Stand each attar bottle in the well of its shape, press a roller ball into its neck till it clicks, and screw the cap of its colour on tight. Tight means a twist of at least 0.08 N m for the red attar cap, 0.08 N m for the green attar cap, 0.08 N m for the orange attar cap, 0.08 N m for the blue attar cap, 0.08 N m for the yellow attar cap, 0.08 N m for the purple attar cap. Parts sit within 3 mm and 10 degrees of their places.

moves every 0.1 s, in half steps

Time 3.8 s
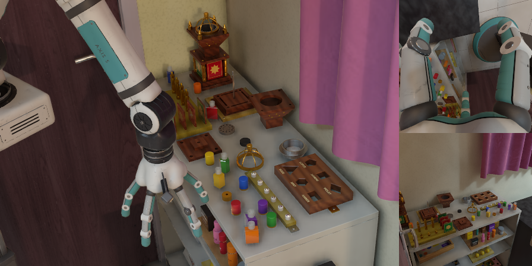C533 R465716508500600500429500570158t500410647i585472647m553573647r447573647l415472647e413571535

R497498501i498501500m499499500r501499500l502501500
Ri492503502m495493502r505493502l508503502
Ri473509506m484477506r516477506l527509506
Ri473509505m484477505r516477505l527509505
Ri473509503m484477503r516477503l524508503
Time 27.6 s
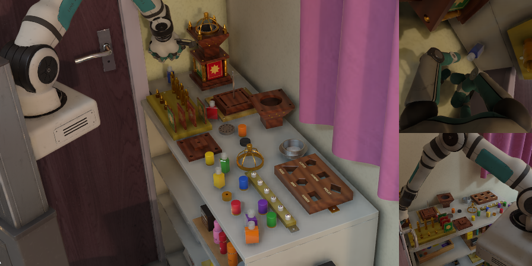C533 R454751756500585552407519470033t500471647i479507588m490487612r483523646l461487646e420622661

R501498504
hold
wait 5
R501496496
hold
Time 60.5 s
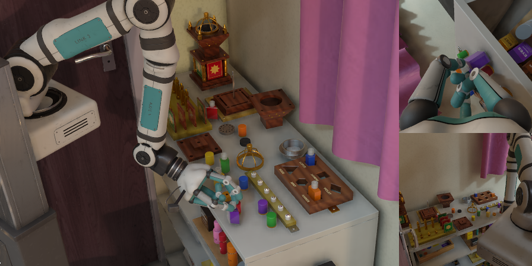C533 R499762565579550465524527593014t500486646i479507588m490487612r492512647l461487646e462629585

hold
hold
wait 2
R498496499
R498494499
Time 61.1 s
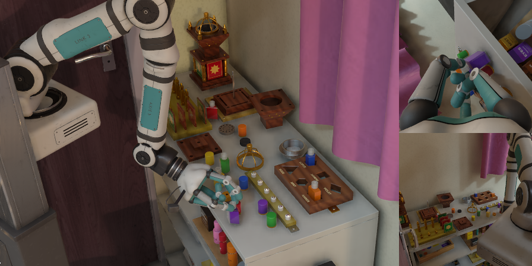C533 R499762565579550465524527593014t500487646i479507588m490487612r492513647l461487646e462629585

R498490499
R497488501
R497482501
R498476499
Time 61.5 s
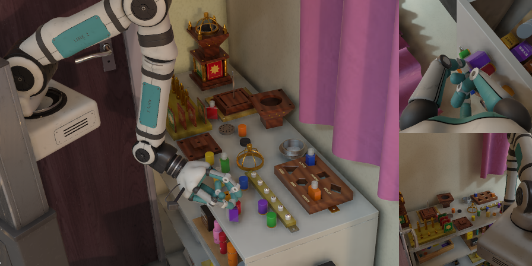C533 R499759565579550465524527593014t500487645i479507588m490487612r492513647l461487646e461627585

R503472499
R509470499498502499500
R527466503498506499500
R549464512499508497500
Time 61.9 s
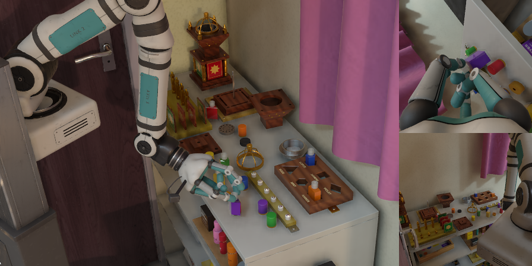C533 R502753565579550463526527593014t500487645i479507588m490487612r492513647l461487646e457620587

R570474530499512496500
R583486547499514496500
R587496561501514496500
R586500564504514495500
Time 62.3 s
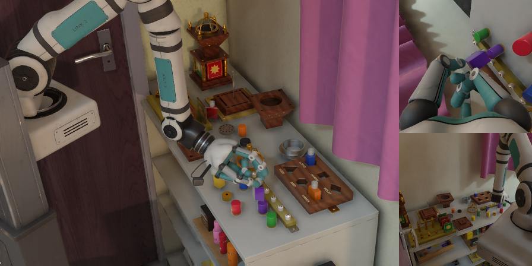C533 R519750574576547456535526590014t500487645i479507588m490487612r492513647l461487646e457619600

R587502563504514495500
R587504561504514495500
R591504556501516496500
R594502548501516496500
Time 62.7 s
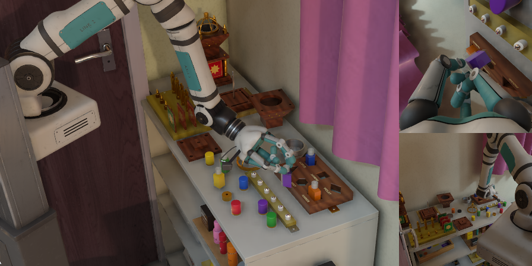C533 R539751587572546448546523586014t500487645i479507588m490487612r492513647l461487646e459626612

R596500530501518498500
R597500507499520502500
R594502485500520506500
R582504470501518509500
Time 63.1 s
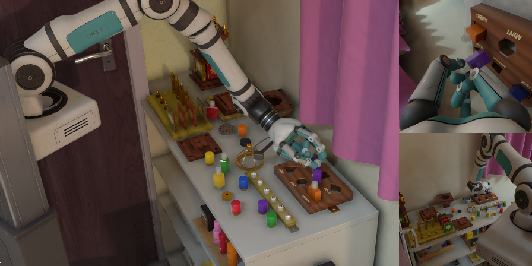C533 R560752589563547438558524578014t500487645i479507588m490487612r492513647l461487646e464638615

R558504471501512509500
R534502480500506506500
R514500490
hold
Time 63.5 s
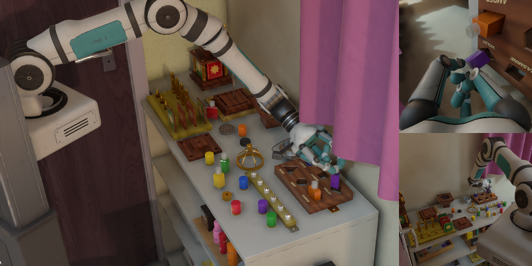C533 R569753585557550435562527574014t500487645i479507588m490487612r492513647l461487646e467645612

hold
R498496499501500498500
R498496499503498497500
R497498497506496496500
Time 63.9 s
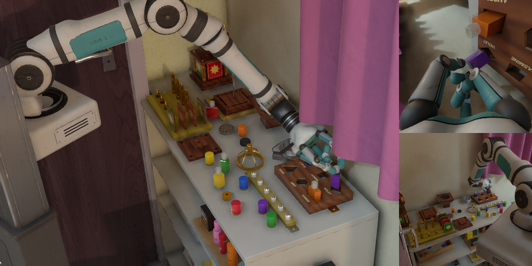C533 R569753585558550436561526575014t500487645i479507588m490487612r492513647l461487646e467645612

R495502496506494494500
R497504497506494494500
R496508499
R498506499
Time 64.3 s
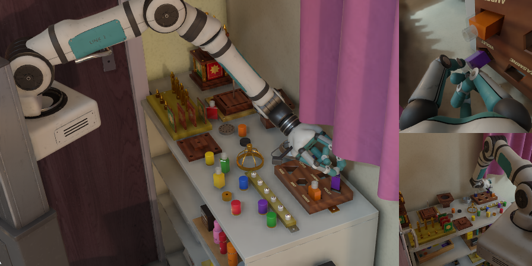C533 R569755584562551440559520578014t500487645i479507588m490487612r492513647l461487646e467644610

R498508499
R498508499
R498508499
R498506499
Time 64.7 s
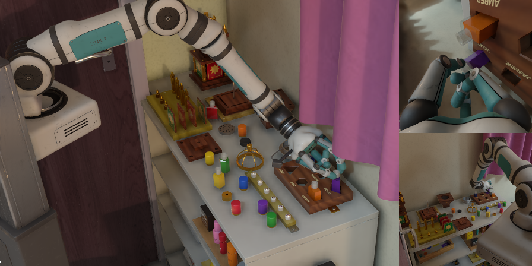C533 R569757584562551440560520578014t500487645i479507588m490487612r492513647l461487646e467646610

R496508499
R496508499
R498506499
R498504499
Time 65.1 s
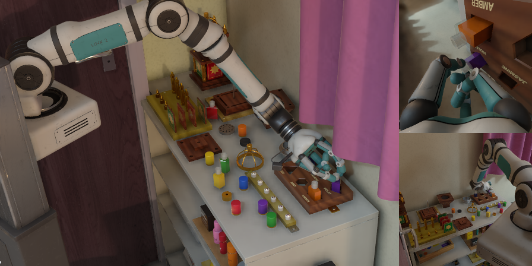C533 R569759584562551440560520578014t500487645i479507588m490487612r492513647l461487646e468647611

hold
hold
hold
Rt500491498r496505500
hold
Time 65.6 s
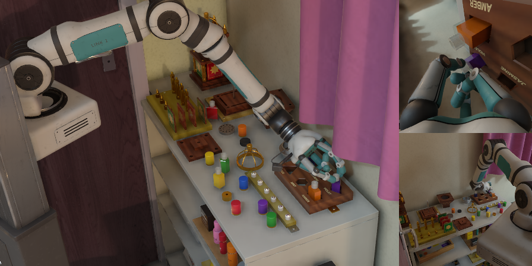C533 R569760584562551440559520578015t500485645i479507588m490487612r492513646l461487646e468648610

Rt500490499r496505500
R497498501t500492501r496506500
Rt500496502r496505500
Rt500498502
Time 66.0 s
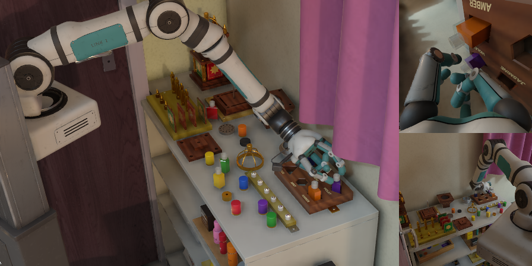C533 R569760584562551440559520578027t500475644i479507588m490487612r487519646l461487646e468648611

Rt500500502
Rt500500501
hold
hold
R491488503500496500500
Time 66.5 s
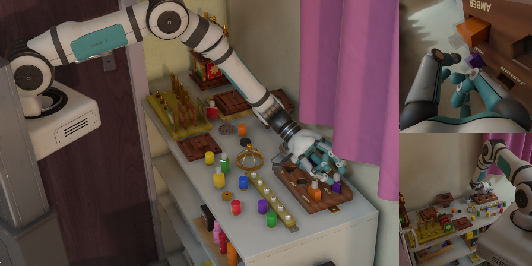C533 R569759584562551440559521578030t500474646i479507588m490487612r485522646l461487646e468648611

R480480504498490499500
R461470502496484499500
R443470494497478503500
R426476475503472509500
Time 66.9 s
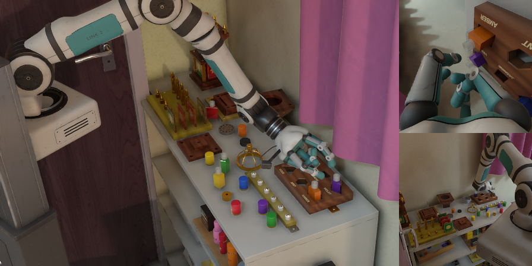C533 R560754584569551448547523585030t500474646i479507588m490487612r485522646l461487646e465637609

R415488457509470518500
R411498445513472525500
R412504441515472532500
R415510438516472535500
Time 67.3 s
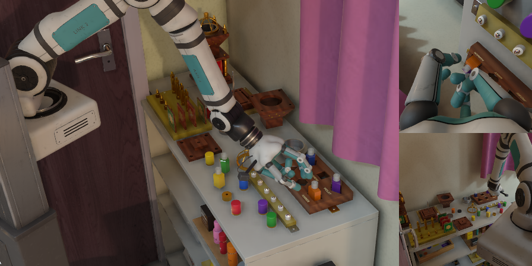C533 R541754573566568469523521595030t500474646i479507588m490487612r485522646l461487646e458621596

R419512439513474536500
R424512443511476535500
R432508450511478531500
R451506463507484523500
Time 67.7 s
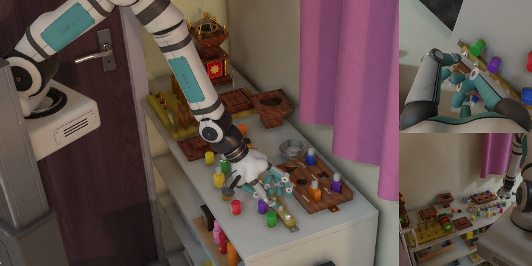C533 R525758562552584485502516599030t500474646i479507588m490486612r485522646l461487646e451613581

R470504477502490513500
R487500489500496506500
hold
hold
